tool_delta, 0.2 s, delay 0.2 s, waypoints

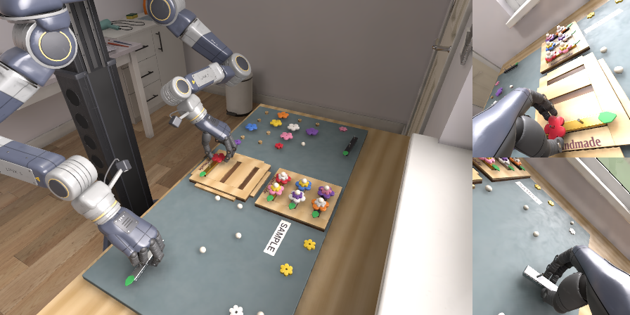R -214 574 412, 0 100 0, 92 0 -39, 12, tips 15 32 124, 24 60 125, 6 59 126, -10 41 57, -21 40 52. L -72 567 771, 1 100 1, -98 1 19, 36, tips 15 -22 125, 24 -72 125, 7 -73 125, -10 -42 56, -22 -42 51. Base. Camera 614, -2 60 80, 100 3 0

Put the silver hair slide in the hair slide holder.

R535507480499500500488t500508498i499496499m500495498r500500499l500501499 L500500480500500500499t500496500i500503500m500503500r500502510l501503509 B499500500
